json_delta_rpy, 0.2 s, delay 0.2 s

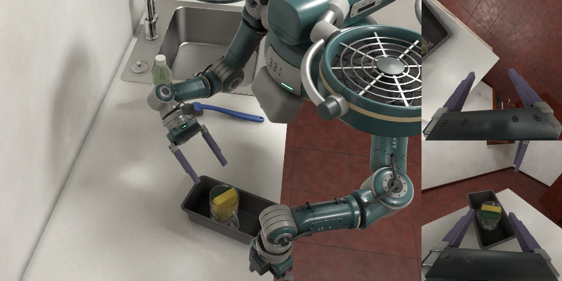R 319 -28 159, -8 86 -50, 100 9 1, 80. L 397 295 158, 0 0 -100, 0 100 0, 80. Camera 779 620 1144, -39 -55 -74, -81 58 0

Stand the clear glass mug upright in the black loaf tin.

{"right": {"position": {"x": 0.0, "y": -0.1, "z": 1.0}}}
